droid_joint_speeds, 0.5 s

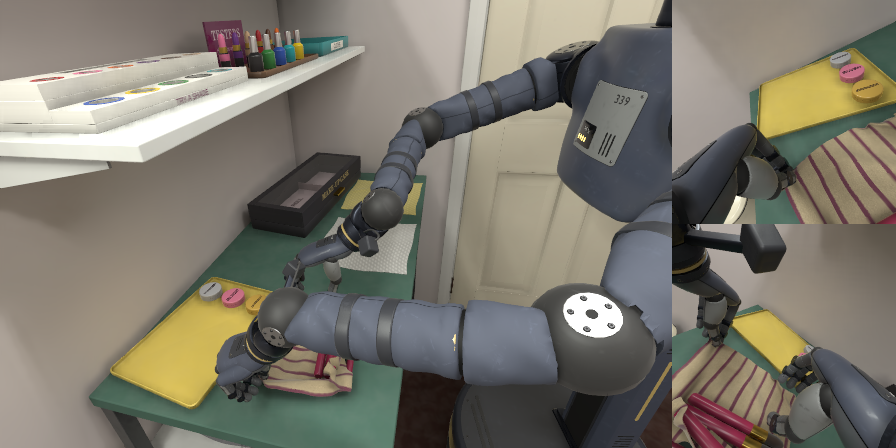R joints 72 3 -94 74 26 -68 92, 626 96 554, 17 12 -98, 99 -6 16, 40, tips 15 19 124, 21 74 126, 4 74 125, -13 75 121, -28 77 109. L joints 62 32 -70 55 70 -46 18, 707 235 507, -9 -20 -98, -99 9 7, 0, tips 17 -40 125, 17 -51 125, 4 -48 126, -13 -47 122, -28 -49 109. Torso joints 730. Base. Camera 524 623 1021, 8 -86 -50, -100 -6 -6

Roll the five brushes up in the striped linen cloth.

[-0.02, -0.06, -0.13, 0.32, -0.20, -0.39, 0.24, 0.58, 0.000, 0.000, 0.000, 0.000, 0.000, 0.000, 0.000, 0.000, 0.000, 0.000, 0.000, 0.000, 0.000, 0.000, 0.000, 0.00, 0.00, 0.00, 0.01, 0.00, -0.01, 0.00, 1.00, 0.000, 0.000, 0.000, 0.000, 0.000, 0.000, 0.000, 0.000, 0.000, 0.000, 0.000, 0.000, 0.000, 0.000, 0.000, -0.003, 0.000, 0.000, 0.000]
